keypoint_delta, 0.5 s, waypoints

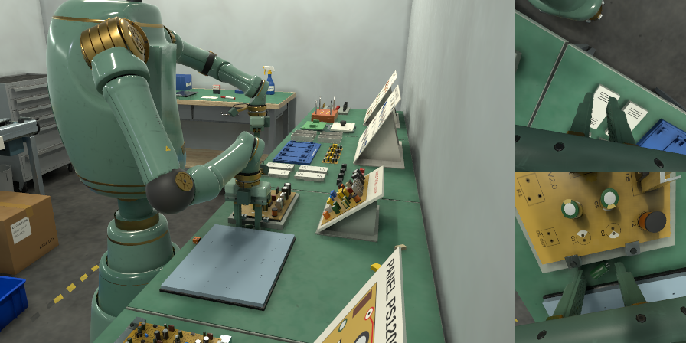R -25 493 1003, 0 100 0, 96 0 -28, 41. L -1 399 1428, 0 100 -1, -2 1 100, 20. Base. Camera 1306, 0 32 95, 100 0 0

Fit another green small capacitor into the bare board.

R501493498520500495479500507
